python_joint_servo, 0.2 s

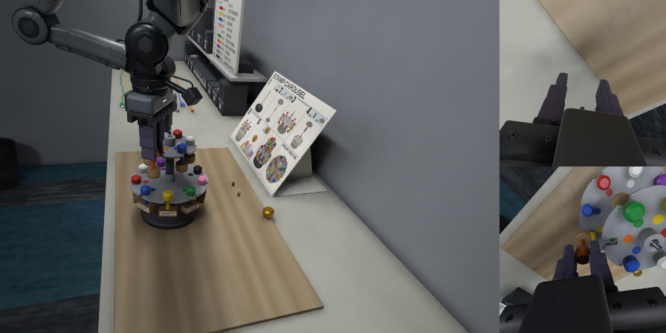R joints 71 54 -112 140 -73 -35 16, 214 -226 222, 0 0 -100, 39 92 0, 21. L joints -34 7 -6 116 -15 -82 -17, 222 213 74, 0 0 -100, -65 -76 0, 40. Torso joints 600. Base. Camera 246 -852 537, 23 85 -48, 97 -20 11
right.servo_j([1.241, 0.942, -1.952, 2.446, -1.276, -0.617, 0.281])
right.gripper.move(0.021)
left.servo_j([-0.590, 0.117, -0.105, 2.028, -0.257, -1.426, -0.297])
left.gripper.move(0.040)
torso.move(0.600)
base.move(0.000, 0.000, 0.000)

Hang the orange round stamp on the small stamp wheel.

right.servo_j([1.274, 0.881, -1.983, 2.429, -1.266, -0.604, 0.325])
right.gripper.move(0.000)
left.servo_j([-0.588, 0.117, -0.105, 2.026, -0.257, -1.425, -0.297])
